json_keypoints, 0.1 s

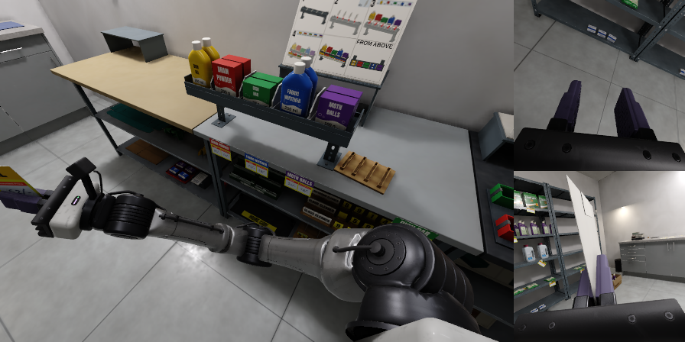R 636 -126 1070, 82 37 43, 40 -92 4, 0. L 130 758 803, 6 89 -46, 99 1 13, 44. Base. Head -69 46. Camera 189 -75 1348, 25 -65 -72, -93 -36 0
{"right": {"points": [537.5, -170.7, 1018.0, 631.9, -116.6, 1069.7, 639.9, -134.9, 1070.4]}, "left": {"points": [123.2, 651.7, 858.0, 161.7, 758.1, 806.7, 98.0, 757.8, 798.4]}, "base": [0.0, 0.0, 0.000], "head": [-1.202, 0.800]}

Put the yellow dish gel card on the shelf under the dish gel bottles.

{"right": {"points": [568.7, -205.2, 1060.5, 671.0, -172.7, 1115.0, 674.9, -192.6, 1115.9]}, "left": {"points": [123.5, 651.9, 858.1, 162.0, 758.3, 806.8, 98.3, 758.0, 798.5]}, "base": [0.0, -0.1, 0.000], "head": [-1.200, 0.800]}
